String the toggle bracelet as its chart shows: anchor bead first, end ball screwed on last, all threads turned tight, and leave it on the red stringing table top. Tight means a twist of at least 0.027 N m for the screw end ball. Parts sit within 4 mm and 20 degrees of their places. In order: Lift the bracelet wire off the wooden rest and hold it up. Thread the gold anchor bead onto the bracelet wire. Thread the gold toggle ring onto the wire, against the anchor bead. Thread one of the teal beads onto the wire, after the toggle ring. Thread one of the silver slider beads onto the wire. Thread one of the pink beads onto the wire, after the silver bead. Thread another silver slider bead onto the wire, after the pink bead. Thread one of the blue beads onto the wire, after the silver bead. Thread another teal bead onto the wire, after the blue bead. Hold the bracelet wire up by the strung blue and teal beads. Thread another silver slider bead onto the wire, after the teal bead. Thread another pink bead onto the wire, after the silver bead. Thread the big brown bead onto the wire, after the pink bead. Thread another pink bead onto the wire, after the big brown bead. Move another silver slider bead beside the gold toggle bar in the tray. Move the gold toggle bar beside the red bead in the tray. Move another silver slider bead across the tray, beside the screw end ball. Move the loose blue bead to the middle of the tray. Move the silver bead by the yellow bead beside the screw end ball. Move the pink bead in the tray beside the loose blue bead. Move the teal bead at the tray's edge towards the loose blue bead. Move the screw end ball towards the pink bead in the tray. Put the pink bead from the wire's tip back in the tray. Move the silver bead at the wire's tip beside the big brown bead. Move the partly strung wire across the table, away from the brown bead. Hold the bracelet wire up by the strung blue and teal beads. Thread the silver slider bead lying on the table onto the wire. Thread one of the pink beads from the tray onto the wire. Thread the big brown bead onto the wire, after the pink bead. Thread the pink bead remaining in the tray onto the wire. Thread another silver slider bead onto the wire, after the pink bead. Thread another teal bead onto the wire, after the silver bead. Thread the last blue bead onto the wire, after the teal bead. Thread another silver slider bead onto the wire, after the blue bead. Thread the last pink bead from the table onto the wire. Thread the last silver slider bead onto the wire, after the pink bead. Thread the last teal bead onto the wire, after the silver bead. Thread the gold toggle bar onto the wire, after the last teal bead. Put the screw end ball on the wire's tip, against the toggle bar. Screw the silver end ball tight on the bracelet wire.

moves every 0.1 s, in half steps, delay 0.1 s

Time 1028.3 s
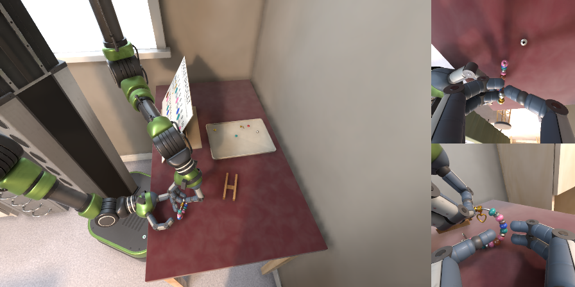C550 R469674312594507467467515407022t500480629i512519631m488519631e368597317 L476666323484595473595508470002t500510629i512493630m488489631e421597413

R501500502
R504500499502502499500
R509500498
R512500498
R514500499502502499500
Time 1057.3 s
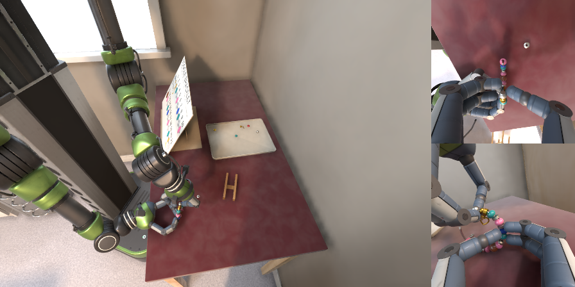C550 R472674311600506497496518402004t500489630i512510630m488511631e380598315 L473666320492600504596509474012t500515629i512488629m488484631e425595400

hold
hold
hold
hold
hold
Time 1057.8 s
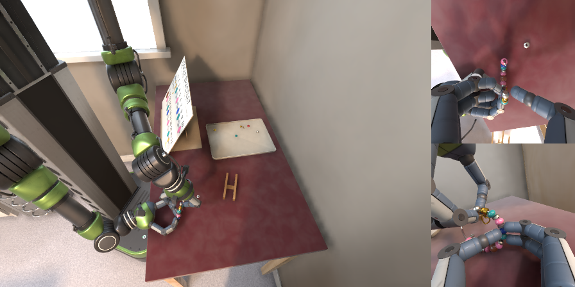C550 R472674311600506497496518402004t500489630i512510630m488511631e380598315 L473666320492600504596509474022t500520629i512482630m488481630e425595400

L500494503
L499488506
L502478512
L503474516498498501500t500497500i500502500m500503500
L503476516491486508500t500499500i500501500m500501500
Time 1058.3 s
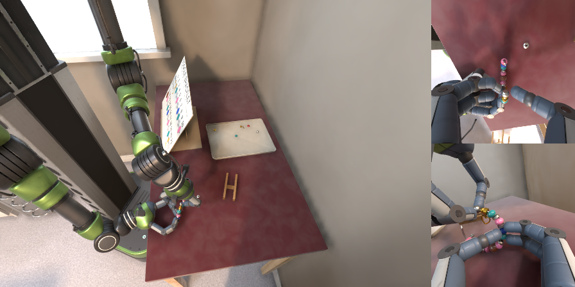C550 R472674311600506497496518402004t500489630i512510630m488511631e380598315 L473665320492600504596509474022t500520629i512481630m488481630e425595401

L503484513481472515500t500498500i500502500m500502500
L504490512473456524500
L504494515468446528500
L504494515467438529500t500499500i500501500m500501500
L503496516467436529500t500501500i500500501m500500501
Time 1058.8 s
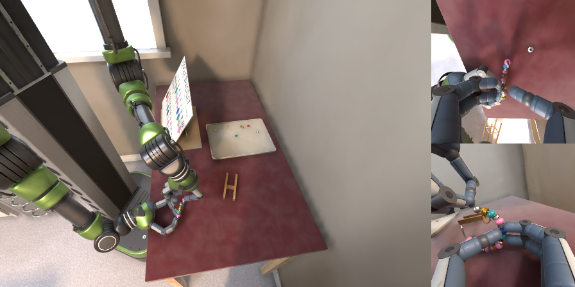C550 R472674311600506497496518402004t500489630i512510630m488511631e380598315 L474662322483598490598516491017t500518629i512483630m488483630e424596405

Ri500497499m500493495 L503496516468434531500t500498500i500501500m500501500
L503496516470434529500t500500501
L503496516471432528500
L503496516473432530500
Ri500497499 L503496516474430528500
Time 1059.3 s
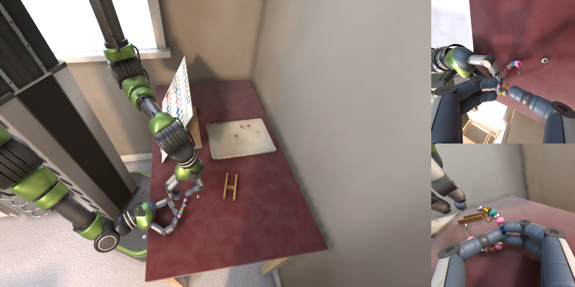C550 R472674311600506497496518402003t500490630i512508630m488511630e380598315 L474661324475589461589537526016t500517630i512484630m488484631e422597412

Rt500504497m500499501 L503498516474430528500
Ri500497499m500500502 L503496516476430527500
Rt500503498m500499502 L503498516480438523500
hold
Rt500502499
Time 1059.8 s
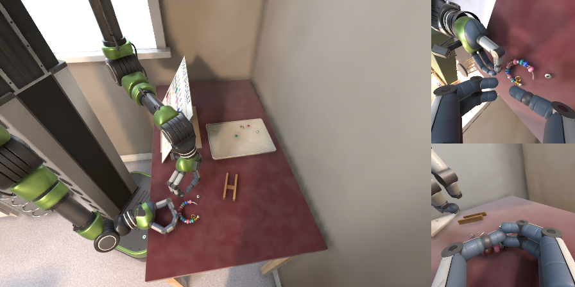C550 R472674311600506497496518402000t500495627i512505628m488505628e380598315 L475660326483577439565556552016t500518630i512484630m488484630e418598418

Rt500503499i500498500
Rt500500501i500500501m500500501
Rt500499501i500501501m500501501
Rt500499501
Ri500500501 L498494501502508496500
Rt500502500i500499500m500499500 L500490503508518491500
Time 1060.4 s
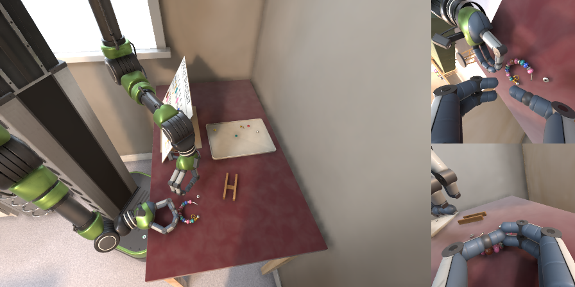C550 R472674311600506497496518402000t500494628i512506629m488505629e380598315 L475660327487574434555561558016t500518630i512484630m488484630e417598419

Rt500504498i500497499m500497499 L506484508515534483500
Rt500504497i500496498 L511484514521548475500
Rt500502499i500498499m500499500 L519486523526560472500
Rt500500501i500500501m500500501 L523490532527564470500
L530496540529566469500
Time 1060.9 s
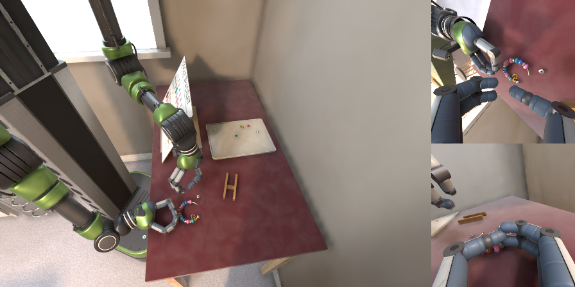C550 R472674311600506497496518402000t500496627i512504629m488504629e380598315 L477658329482581444572549549016t500518630i512484630m488484630e419598417

Ri500499500 L533502548528566467500
Rm500499500 L536506551529566466500
L537508552529566466500
L534510549529566466500
L532512546528568467500
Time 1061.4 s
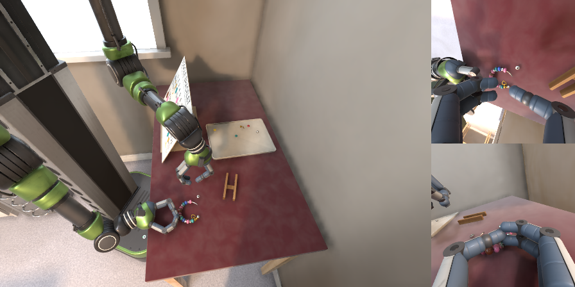C550 R472674311600506497496518402000t500495629i512505630m488505630e380598315 L483659338481593469595525518016t500518630i512484630m488484630e419598416

L527512540528568467500
L522510534528566467500
L514506524526558472500
L507504515521548475500
L503500507515532483500
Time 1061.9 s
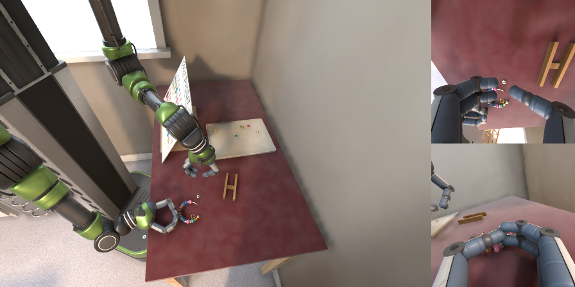C550 R472674311600506497496518402000t500495629i512505630m488505630e380598315 L489661346493600493597505478016t500518630i512484630m488484630e418598418

L501500504
hold
hold
hold
hold
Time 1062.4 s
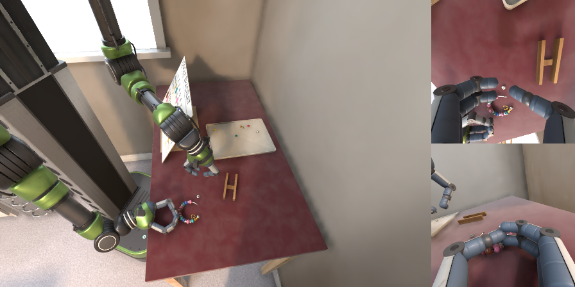C550 R472674311600506497496518402000t500495629i512505630m488505630e380598315 L490661347500600500594500465016t500518630i512484630m488484630e417598419

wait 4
R500490500505492509500
R500482500511484520500t500496500i500504500m500504500
R499472498518472535500t500489500i500510500m500510500
R499466498520466548500t500485500i500514500m500514500
R499466496520464561500i500512500
R502470496518466567500
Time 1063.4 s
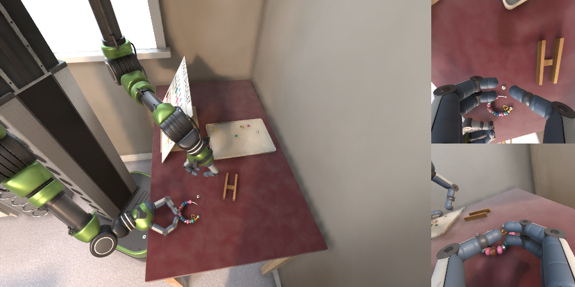C550 R472671311598519510505525403009t500486629i512512630m488512630e374598319 L489661347500600500594500465016t500518630i512484630m488484630e417598419

R502478496513472574500m500503500
R503484497509476575500
R504490499504484579500
R506494501500492580500
R507500502494500579500
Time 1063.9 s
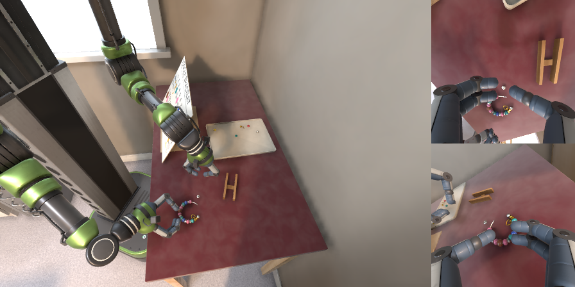C550 R472668311575559530508537408023t500480629i512520630m488519630e372597321 L490662347500600500594500465016t500518630i512484630m488484630e417598419

R507504502489508578500
R508510504486518575500
R507512505482526573500
R507516505481536569500
R507518505480544562500
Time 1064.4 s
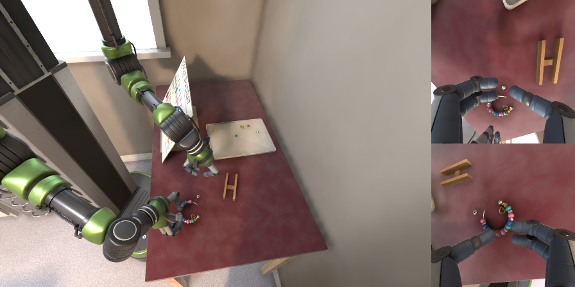C550 R473670311538590523485530406023t500480629i512520630m488519630e375598318 L490661347500600500594500465016t500518630i512484630m488484630e417598419

R505522506480554555500
R505522506479558548500
R502520506483554537500
R501516504487544526500
R500510503493528513500
